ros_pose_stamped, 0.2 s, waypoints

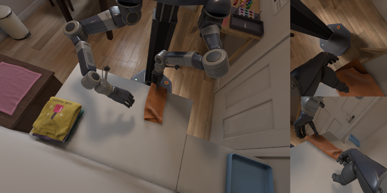R 460 -194 893, 3 18 -98, 14 97 18, 40, tips 15 19 124, 21 74 126, 4 75 125, -13 75 122, -28 77 109. L 282 -1 788, 66 -9 -75, 74 -10 67, 92, tips 15 6 125, 21 -101 126, 4 -100 125, -13 -101 122, -27 -97 106. Base. Camera 753 -114 1615, -41 4 -91, -7 99 7
right_pose: {position: {x: 0.4596, y: -0.1936, z: 0.8926}, orientation: {x: 0.070, y: 0.994, z: 0.089, w: 0.007}}
right_gripper: {position: 0.0402}
right_thumb: {thumb_x: 0.0150, thumb_y: 0.0193, thumb_z: 0.1241}
right_index: {index_x: 0.0211, index_y: 0.0745, index_z: 0.1256}
right_middle: {middle_x: 0.0040, middle_y: 0.0746, middle_z: 0.1251}
right_ring: {ring_x: -0.0125, ring_y: 0.0747, ring_z: 0.1216}
right_little: {little_x: -0.0276, little_y: 0.0771, little_z: 0.1087}
left_pose: {position: {x: 0.2817, y: -0.0014, z: 0.7881}, orientation: {x: 0.704, y: 0.614, z: 0.236, w: 0.268}}
left_gripper: {position: 0.0919}
left_thumb: {thumb_x: 0.0153, thumb_y: 0.0065, thumb_z: 0.1247}
left_index: {index_x: 0.0213, index_y: -0.1005, index_z: 0.1256}
left_middle: {middle_x: 0.0043, middle_y: -0.1004, middle_z: 0.1251}
left_ring: {ring_x: -0.0130, ring_y: -0.1007, ring_z: 0.1221}
left_little: {little_x: -0.0274, little_y: -0.0972, little_z: 0.1060}
base: {forward: 0.0000, left: 0.0000, turn_left: 0.000}

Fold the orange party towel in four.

right_gripper: {position: 0.0407}
right_thumb: {thumb_x: 0.0152, thumb_y: 0.0191, thumb_z: 0.1241}
right_index: {index_x: 0.0210, index_y: 0.0747, index_z: 0.1256}
right_middle: {middle_x: 0.0040, middle_y: 0.0749, middle_z: 0.1251}
right_ring: {ring_x: -0.0125, ring_y: 0.0749, ring_z: 0.1216}
right_little: {little_x: -0.0276, little_y: 0.0772, little_z: 0.1087}
left_pose: {position: {x: 0.2962, y: -0.0024, z: 0.7895}, orientation: {x: 0.700, y: 0.599, z: 0.254, w: 0.294}}
left_gripper: {position: 0.0892}
left_thumb: {thumb_x: 0.0153, thumb_y: 0.0045, thumb_z: 0.1247}
left_index: {index_x: 0.0213, index_y: -0.0985, index_z: 0.1256}
left_middle: {middle_x: 0.0043, middle_y: -0.0984, middle_z: 0.1251}
left_ring: {ring_x: -0.0130, ring_y: -0.0987, ring_z: 0.1211}
left_little: {little_x: -0.0274, little_y: -0.0992, little_z: 0.1050}
